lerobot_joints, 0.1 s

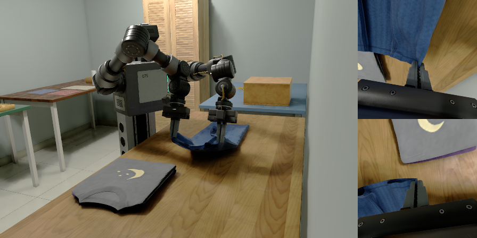R joints 124 2 -124 112 -72 13 -111, 499 -153 131, 21 -35 -91, -86 -51 0, 3. L joints 100 -3 -100 52 -64 15 92, 677 -50 129, 20 -35 -92, 86 51 0, 3. Torso joints 620. Base. Camera 1504 -849 527, -78 57 -26, 59 80 -4
{"right_j1.pos": 124.0, "right_j2.pos": 1.7, "right_j3.pos": -124.4, "right_j4.pos": 111.9, "right_j5.pos": -71.9, "right_j6.pos": 13.3, "right_j7.pos": -110.6, "right_grip.pos": 3, "left_j1.pos": 100.2, "left_j2.pos": -3.2, "left_j3.pos": -99.7, "left_j4.pos": 51.8, "left_j5.pos": -63.7, "left_j6.pos": 15.2, "left_j7.pos": 91.5, "left_grip.pos": 3, "t1.pos": 620.5, "forward.pos": 0.0, "left.pos": 0.0, "turn_left.pos": 0.0}

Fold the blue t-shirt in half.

{"right_j1.pos": 127.8, "right_j2.pos": 1.1, "right_j3.pos": -123.7, "right_j4.pos": 111.6, "right_j5.pos": -72.7, "right_j6.pos": 16.9, "right_j7.pos": -111.8, "right_grip.pos": 0, "left_j1.pos": 102.6, "left_j2.pos": -2.4, "left_j3.pos": -98.1, "left_j4.pos": 52.8, "left_j5.pos": -65.4, "left_j6.pos": 15.9, "left_j7.pos": 91.9, "left_grip.pos": 0, "t1.pos": 621.3, "forward.pos": 0.0, "left.pos": 0.0, "turn_left.pos": 0.0}
